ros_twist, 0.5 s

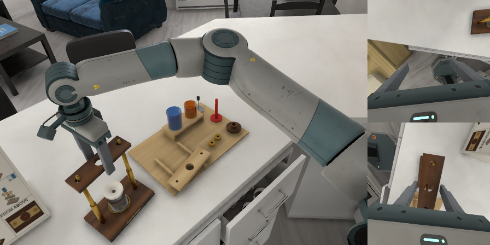R 701 -117 245, 0 0 -100, 100 -6 0, 70. L 589 261 276, 0 0 -100, 0 -100 0, 128. Base. Camera 230 130 829, 43 -58 -70, -84 -54 -7

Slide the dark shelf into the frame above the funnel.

right_twist: {linear: {x: 0.000, y: -0.002, z: 0.004}, angular: {x: 0.00, y: 0.00, z: 0.00}}
right_gripper: {position: 0.070}
left_twist: {linear: {x: 0.000, y: 0.000, z: 0.000}, angular: {x: 0.00, y: 0.00, z: 0.00}}
left_gripper: {position: 0.128}
cmd_vel: {linear: {x: 0.000, y: 0.000}, angular: {z: 0.000}}
